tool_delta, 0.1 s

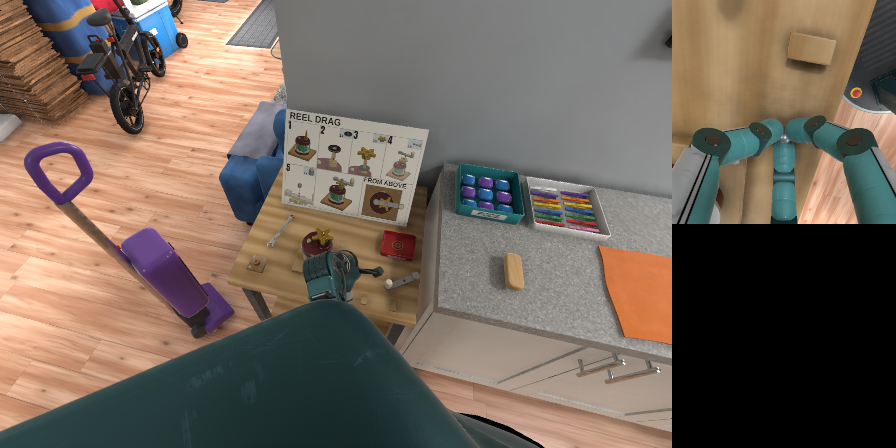R 11 792 352, 0 100 0, -56 0 -83, 6, tips 0 -10 152, 9 5 152, -11 7 152. Base. Head 66 54. Camera 807, 0 81 59, 100 0 0

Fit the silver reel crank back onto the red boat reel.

R500500498500500500494t500504497i494497497m506497497
